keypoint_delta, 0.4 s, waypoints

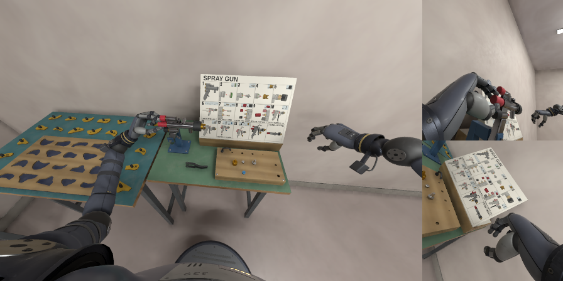R 419 421 369, 4 91 41, -51 -33 79, 30, tips 15 24 125, 24 69 126, 6 69 125, -10 40 66, -22 39 60. L -209 374 431, 100 -2 -7, -2 80 -60, 14, tips 14 -31 124, 25 -60 126, 6 -60 125, -10 -40 62, -21 -40 56. Base. Camera 1393, 0 74 67, 100 0 0

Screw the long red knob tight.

R500500500502501497498498504t500500500i499501500m500500500r500500500l500500500 L500499500501495517500509484t503475491i497516494m499512495r500500496l500499497 B500500500
